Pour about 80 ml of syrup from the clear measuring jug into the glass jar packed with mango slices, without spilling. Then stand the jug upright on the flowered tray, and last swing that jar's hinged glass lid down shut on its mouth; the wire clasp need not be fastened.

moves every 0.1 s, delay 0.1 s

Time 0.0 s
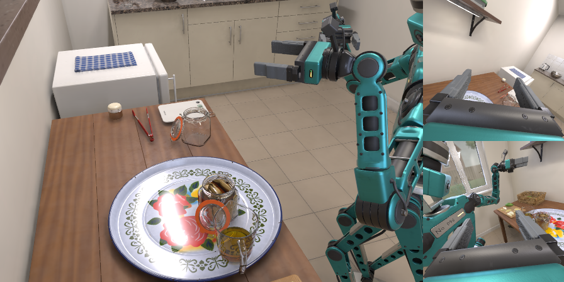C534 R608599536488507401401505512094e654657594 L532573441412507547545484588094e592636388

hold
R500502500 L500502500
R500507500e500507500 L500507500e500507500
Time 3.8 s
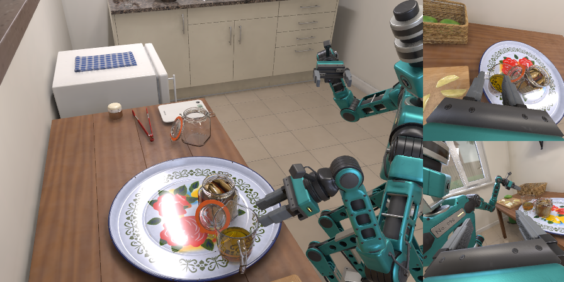C534 R608632536488507401401505512094e654690594 L531658401420561501496493600039e610688389

L500531482497493492500
L501525485497495493500
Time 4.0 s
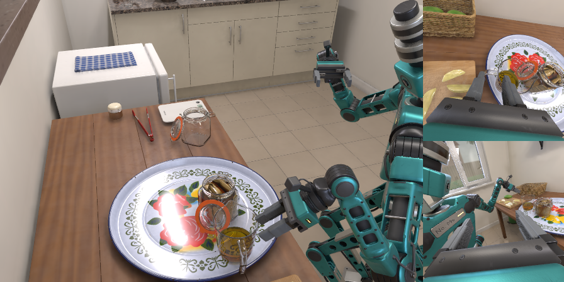C534 R608632536488507401401505512094e654690594 L531665396424565495491496599039e614689388

L501518489498496495500
L501510494
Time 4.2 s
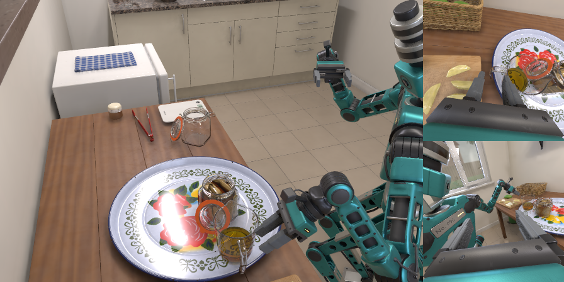C534 R608632536488507401401505512094e654690594 L531671393428569491486499599039e616690388

hold
L500500500
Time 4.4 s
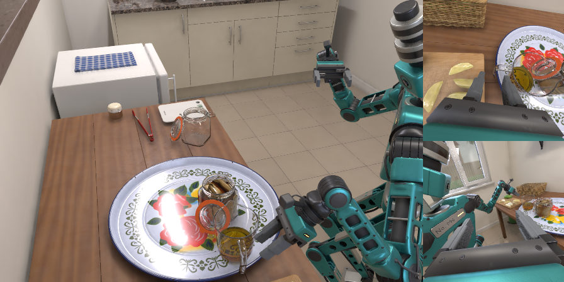C534 R608632536488507401401505512094e654690594 L531673391430571489484500599039e617691388

hold
L499501500
L495509500
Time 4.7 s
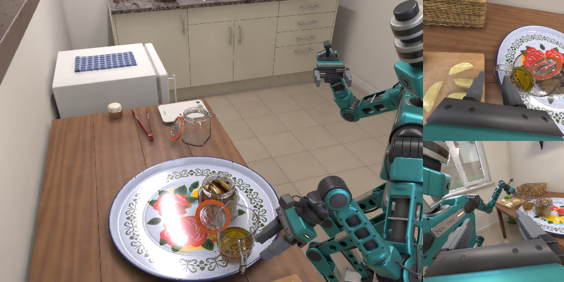C534 R608632536488507401401505512094e654690594 L531673391430571489484500599039e617691388

L491518499500501500500
L487523499
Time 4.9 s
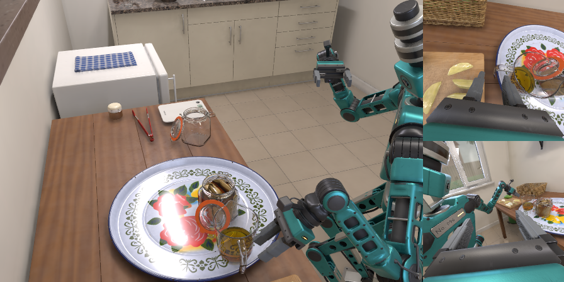C534 R608632536488507401401505512094e654690594 L530676391430571489485500599039e617691389

L485524499
L483522498
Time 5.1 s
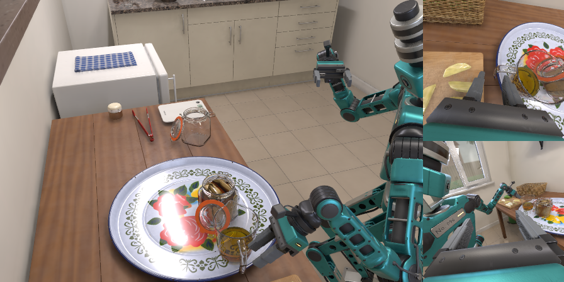C534 R608632536488507401401505512094e654690594 L527681391430571490485500599039e618693390

L483519498500501500500
L484517498
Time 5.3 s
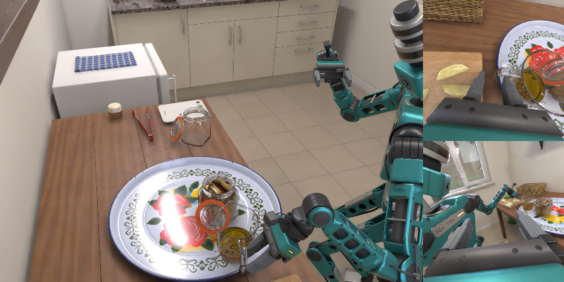C534 R608632536488507401401505512094e654690594 L523686390430571490485500599039e618694391

L486515498
L489511498
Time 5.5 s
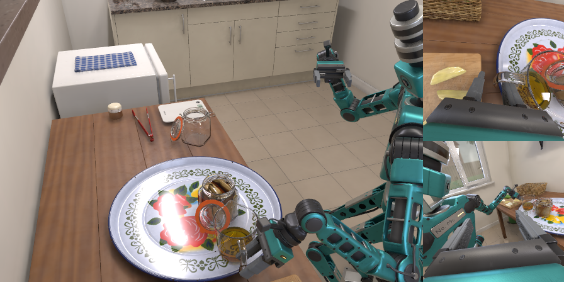C534 R608632536488507401401505512094e654690594 L520690390430571490486500599039e618694391

L492508499
L495504500
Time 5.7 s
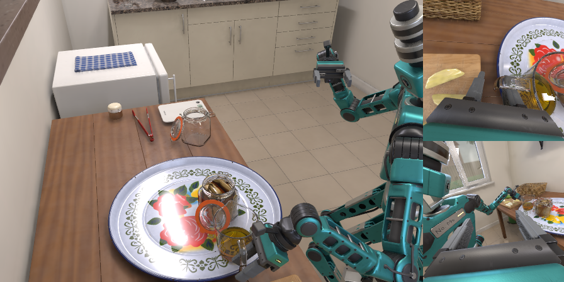C534 R608632536488507401401505512094e654690594 L517692389430571490486500599039e617694391

hold
hold
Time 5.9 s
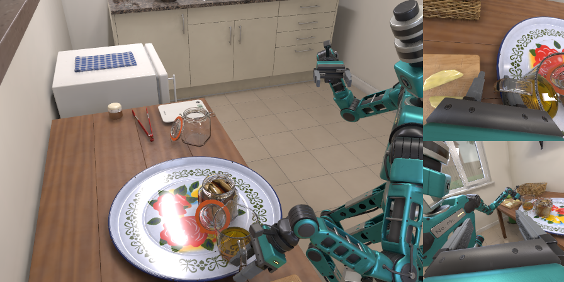C534 R608632536488507401401505512094e654690594 L516693389430571490486500599039e617694391

L501500500500500500461
hold
L500500500
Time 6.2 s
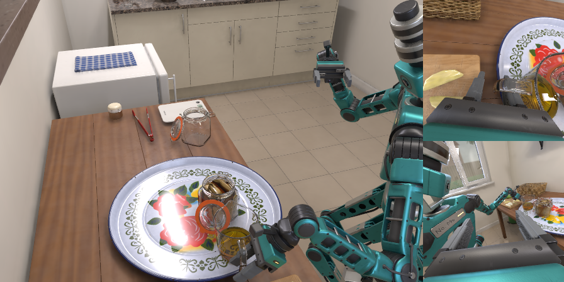C534 R608632536488507401401505512094e654690594 L517693389430571490486500599039e617694391

hold
hold
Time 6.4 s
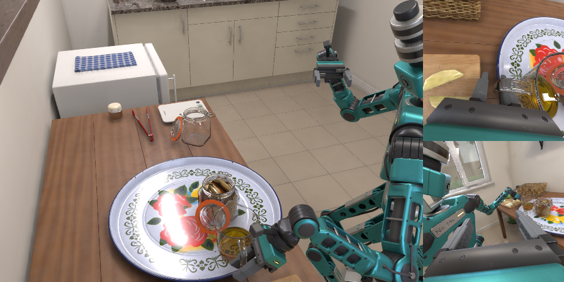C534 R608632536488507401401505512094e654690594 L517693389430571490486500599022e617694391

hold
hold
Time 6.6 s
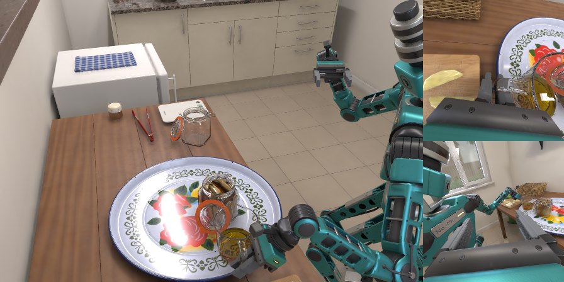C534 R608632536488507401401505512094e654690594 L516693389430571491486499599013e617694391

hold
hold
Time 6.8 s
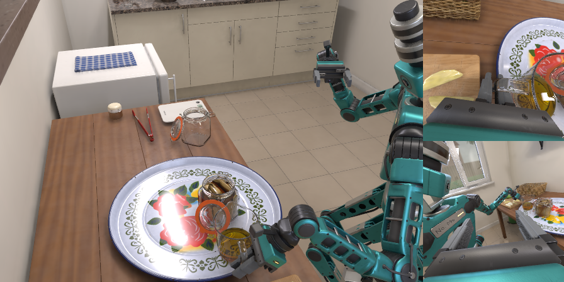C534 R608632536488507401401505512094e654690594 L516693389430571491486499599013e617694392

hold
L501490497
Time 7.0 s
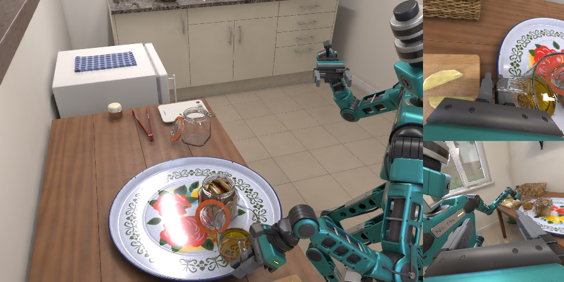C534 R608632536488507401401505512094e654690594 L516693389430571491486499599013e617694392

L501479495498500499500
L500468497495500499500
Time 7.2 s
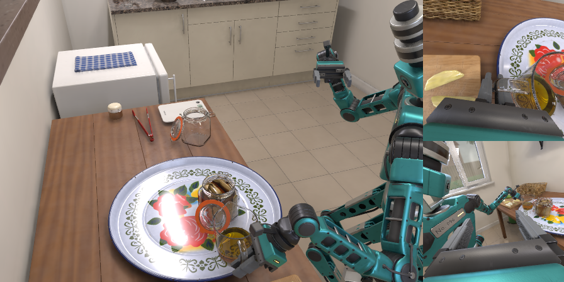C534 R607632536488507401401505512094e654690594 L517691389430571490486501599013e616694391

L498462502493500499500
L497460505490500499500
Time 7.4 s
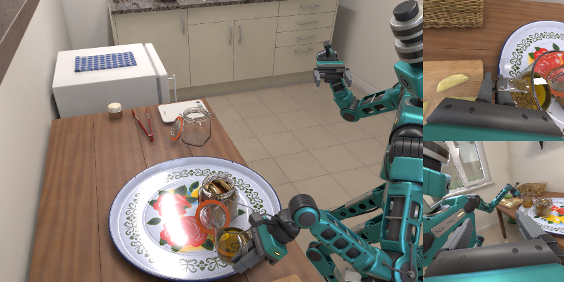C534 R608632536488507401401505512094e654690594 L517684388432572486486507599013e614690389

L495463507488501499500
L494466509488501499500
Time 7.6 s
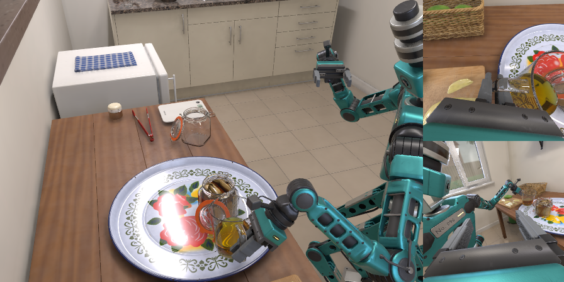C534 R607632536488507401401505512094e654690594 L516675389433571479486516598013e610683386

L494467509487501498500
L494470511487501498500
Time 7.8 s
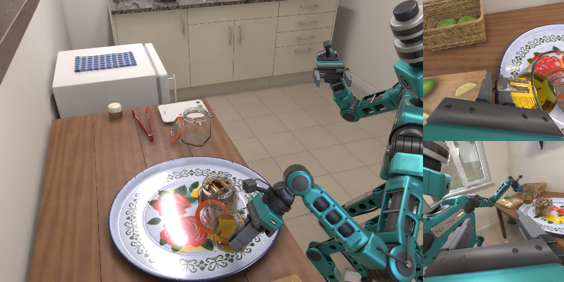C534 R607632536488507401401505512094e654690594 L514668391434569472488527595013e606676383

L494473513488501499500
L494477514488501499500
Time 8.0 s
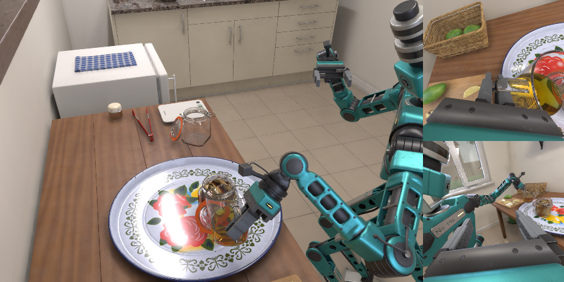C534 R608632536488507401401505512094e654690594 L513662394435567464489538592013e602667381

L493478515488500499500
L494481514489500499500
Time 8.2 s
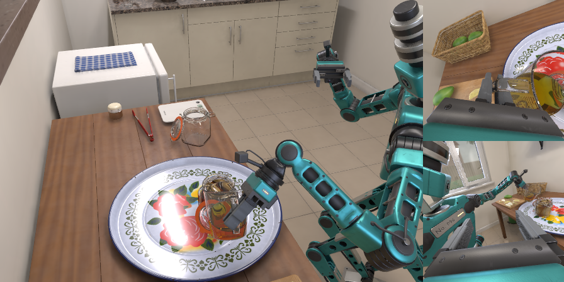C534 R607632536488507401401505512094e654690594 L511658397435564458490547587013e599658380

L495483512491501499500
L497487510493501499500
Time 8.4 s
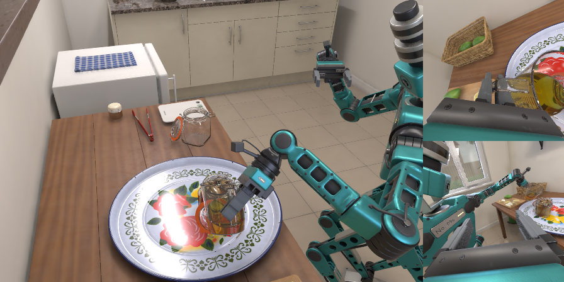C534 R607632536488507401401505512094e654690594 L510654399436560452490555583013e597647379

L498490507495500499500
L499494504
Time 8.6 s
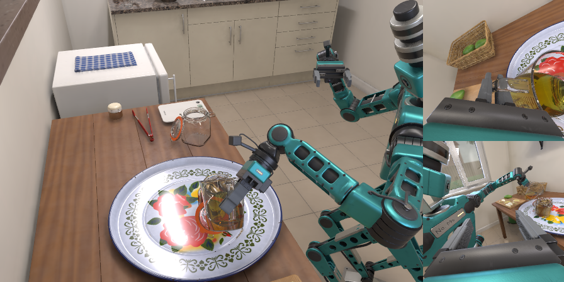C534 R608632536488507401401505512094e654690594 L509651401437558449491560580013e596639380

hold
L500499500
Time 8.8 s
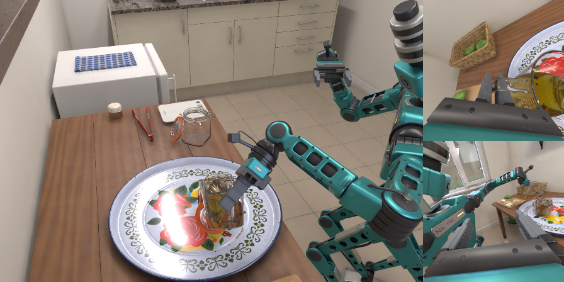C534 R608632536488507401401505512094e654690594 L509651402437558448491561579013e595635380

hold
hold
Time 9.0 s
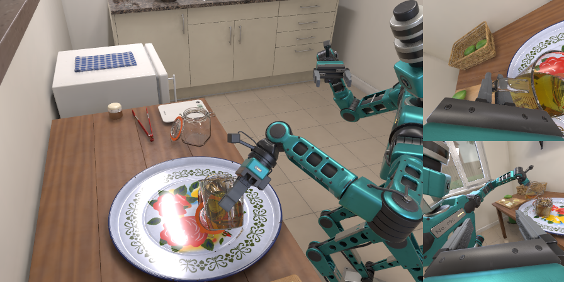C534 R607632536488507401401505512094e654690594 L509651402437558448491561579013e595635380

L501499501500500500500
hold
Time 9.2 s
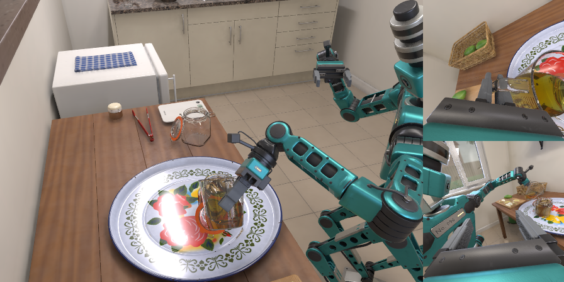C534 R607632536488507401401505512094e654690594 L509651402437558448491561579013e595635380

hold
L500498500
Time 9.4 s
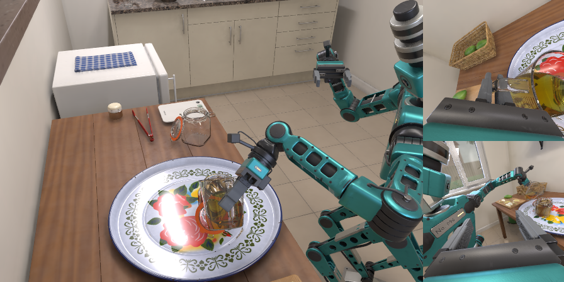C534 R607632536488507401401505512094e654690594 L509651402437558448491561578013e595634380

hold
hold
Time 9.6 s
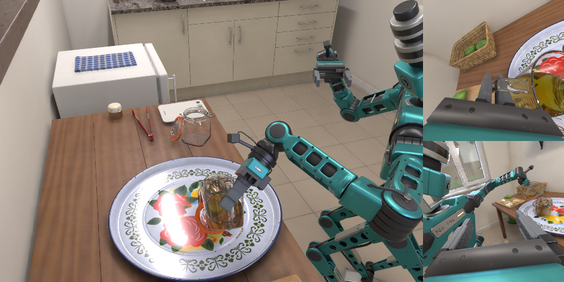C534 R607632536488507401401505512094e654690594 L509651402437558448491561578013e595634380

hold
hold
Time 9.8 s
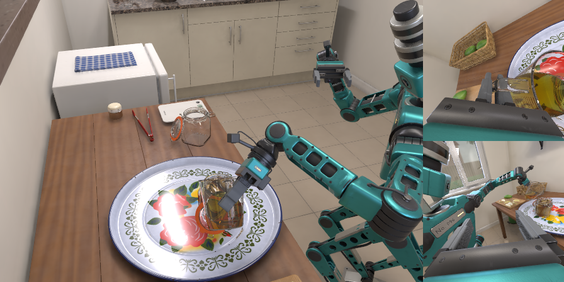C534 R607632536488507401401505512094e654690594 L509651402437558448491561578013e595634380

hold
hold
